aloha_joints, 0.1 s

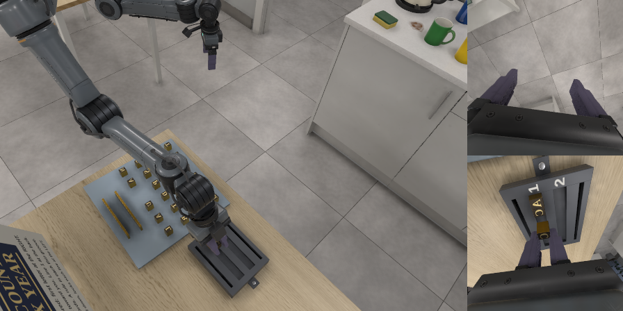R joints 22 21 50 70 8 -80 -2, 428 -741 78, 24 -25 -94, 86 50 8, 19. L joints 27 -12 -22 72 1 -102 23, 546 17 75, 0 0 -100, 0 100 0, 94. Torso joints 526. Base. Camera 329 -1063 932, 19 56 -80, 97 -23 7
[0.478, -0.203, -0.381, 1.263, 0.023, -1.778, 0.407, 1.00, 0.380, 0.370, 0.873, 1.229, 0.143, -1.394, -0.029, 0.21, 0.526, 0.000, 0.000, 0.000]

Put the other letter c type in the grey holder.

[0.480, -0.205, -0.381, 1.259, 0.023, -1.778, 0.408, 1.00, 0.383, 0.365, 0.889, 1.192, 0.132, -1.352, -0.036, 0.12, 0.526, 0.000, 0.000, 0.000]
